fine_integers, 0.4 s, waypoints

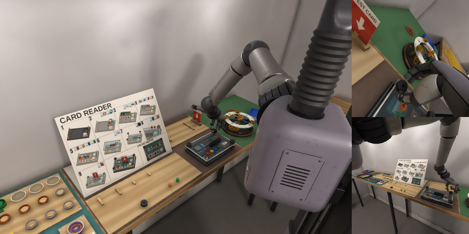R 272 -545 49, 0 0 -100, -48 -87 0, 28, tips 12 19 104, 20 60 105, 5 60 105, -9 34 55. Base. Camera 170 487 724, 25 -82 -52, -94 -32 6
27150,-54487,4894,30408,-7861,-54,2841,1232,1873,10432,2041,5961,10511,484,5987,10532,-857,3399,5521,0,0,0

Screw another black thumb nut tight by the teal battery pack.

27172,-54492,4055,30444,-7882,55,2891,1215,1880,10435,2040,5981,10515,481,5994,10529,-859,3398,5532,15,-5,2
